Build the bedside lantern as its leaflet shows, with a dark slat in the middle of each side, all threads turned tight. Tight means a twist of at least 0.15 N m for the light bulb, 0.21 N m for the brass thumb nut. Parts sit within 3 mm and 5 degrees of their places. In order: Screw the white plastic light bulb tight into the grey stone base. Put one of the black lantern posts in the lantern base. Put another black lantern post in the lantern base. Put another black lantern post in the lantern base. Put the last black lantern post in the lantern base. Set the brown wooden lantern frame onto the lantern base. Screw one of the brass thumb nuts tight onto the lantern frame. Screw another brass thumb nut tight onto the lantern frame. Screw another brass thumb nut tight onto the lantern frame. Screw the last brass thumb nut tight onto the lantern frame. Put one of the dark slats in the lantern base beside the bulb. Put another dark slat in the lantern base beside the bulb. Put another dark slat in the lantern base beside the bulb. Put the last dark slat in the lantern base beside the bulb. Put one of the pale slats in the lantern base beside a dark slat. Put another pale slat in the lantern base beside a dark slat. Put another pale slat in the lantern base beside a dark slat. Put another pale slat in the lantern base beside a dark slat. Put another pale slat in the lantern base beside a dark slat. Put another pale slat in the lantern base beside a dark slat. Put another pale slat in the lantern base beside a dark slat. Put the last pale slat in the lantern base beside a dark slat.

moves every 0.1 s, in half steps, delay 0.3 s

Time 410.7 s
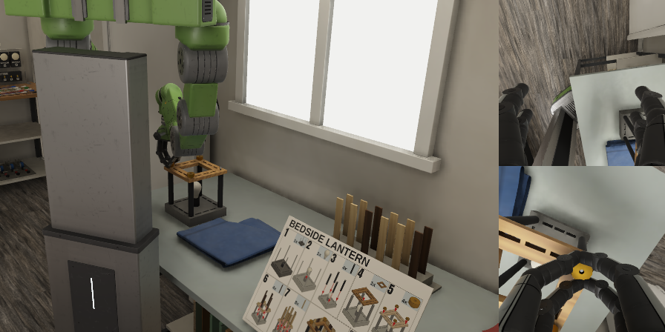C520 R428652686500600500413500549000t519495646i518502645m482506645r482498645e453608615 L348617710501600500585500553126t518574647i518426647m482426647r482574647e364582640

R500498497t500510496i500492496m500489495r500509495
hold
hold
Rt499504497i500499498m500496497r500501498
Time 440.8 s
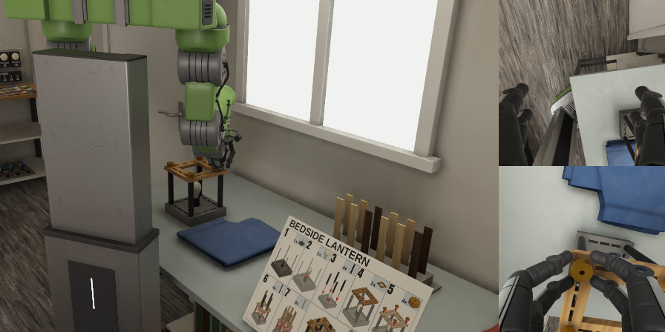C520 R476651682500600500449500414020t519482647i518518647m482518647r482482647e470605607 L348617710501600500585500553126t518574647i518426647m482426647r482574647e364582640

R502500499500392500500
R502500496500392500500
R502498496501390502500
R500498497501390502500t500503500i500497500m500497500r500503500
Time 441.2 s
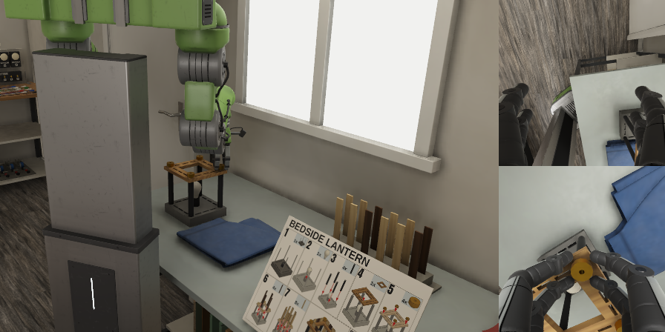C520 R476651682500600500528500404020t519482647i518518647m482518647r482482647e470602606 L348617710501600500585500553126t518574647i518426647m482426647r482574647e364582640

R500498497502392499500t500505500i500495500m500495500r500506500
R502498499502398499500t500505500i500495500
R503498497500434500500t500505500i500495500m500495500r500506500
R500498497500474500500t500505500i500495500m500495500r500506500
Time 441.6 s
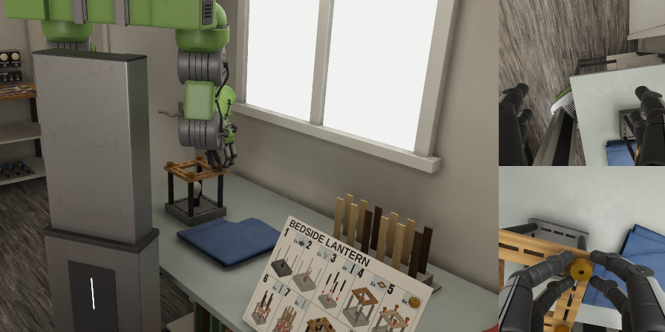C520 R476651682500600500589500455019t519482647i518517647m482518647r482482647e470599606 L348617710501600500585500553126t518574647i518426647m482426647r482574647e364582640

R500500497500492500500t500505500i500495500m500495500r500506500
Rt500505500i500495500m500495500r500506500
R500498497500496500500t500505500i500500499m500495500r500505500
Rt500502499i500498499m500499499r500503498
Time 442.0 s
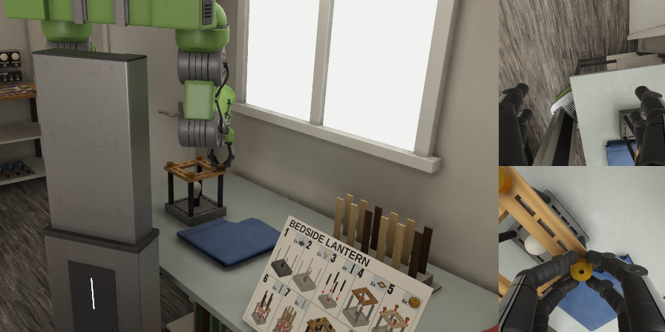C520 R476651682501600500600499505006t519490647i518511647m482511647r482490647e470596605 L348617710501600500585500553126t518574647i518426647m482426647r482574647e364582640

R503500497501496502500t500504498i500492497m500494497r500507496
R503500497501504502500t500507496i500486494m500489494r500511494
R502498499500540500500t500509495i500485493m500487494r500513494
R500498497500580500500i500489495r500513494
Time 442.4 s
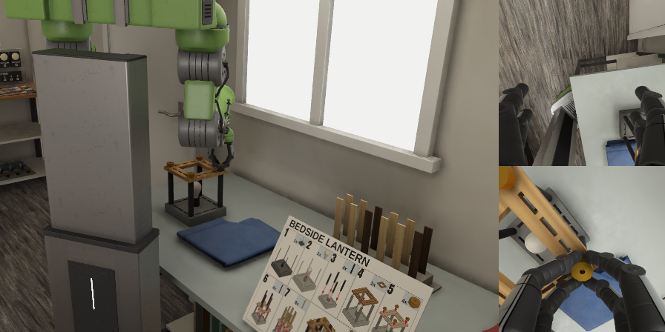C520 R475651682500600500600500508002t519493647i518511647m482509647r482493647e470596605 L348617710501600500585500553126t518574647i518426647m482426647r482574647e364582640

R500498497500600500500i500489495
R502498496500604500500
R502498496500604500500
R500498497500604500500
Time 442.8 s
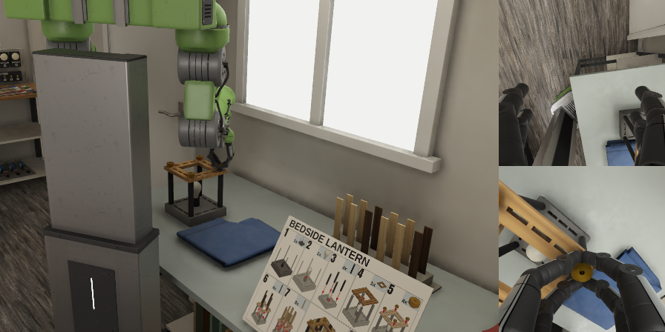C520 R475651682500600500595500469000t519494646i518506645m482507646r482495646e470599606 L348617710501600500585500553126t518574647i518426647m482426647r482574647e364582640

R500498497500604500500
R502498496500604500500
R502498496500604500500
R500498497500604500500
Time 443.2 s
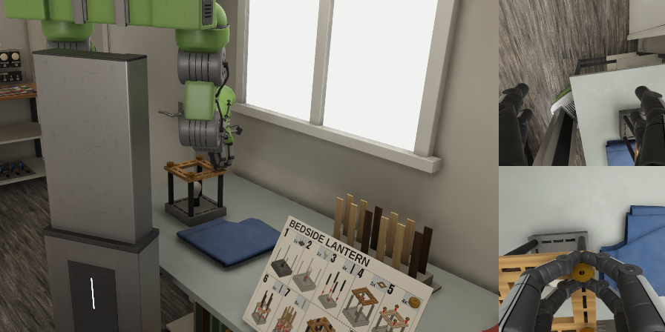C520 R476651682500600500554500416000t519494646i518506645m482507646r482495646e470601606 L348617710501600500585500553126t518574647i518426647m482426647r482574647e364582640

R500498497500604500500
R502498496500604500500
R502498496500604500500
R502498499500604500500
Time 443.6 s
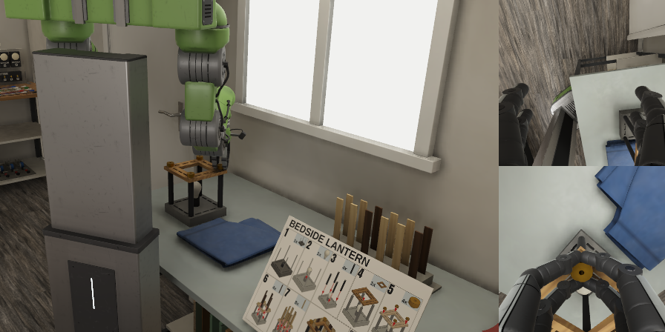C520 R476651682500600500479500402000t519494646i518506645m482507646r482495646e470604607 L348617710501600500585500553126t518574647i518426647m482426647r482574647e364582640

R500498497500604500500
R502498496500604500500
R502498496500604500500
R502498496500604500500
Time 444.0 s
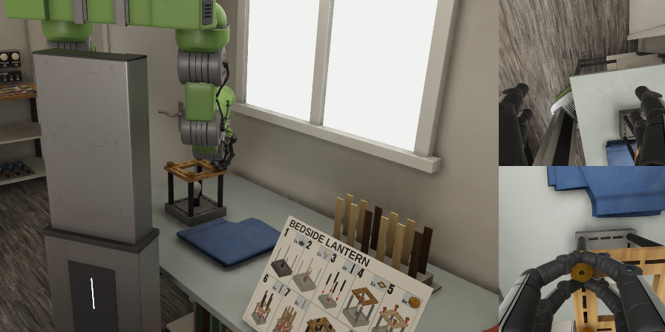C520 R476651682500600500416500446000t519494646i518506645m482507646r482495646e470607607 L348617710501600500585500553126t518574647i518426647m482426647r482574647e364582640

R500498497500604500500
R500498497500604500500
R502498496501604502500
R502498496501604502500
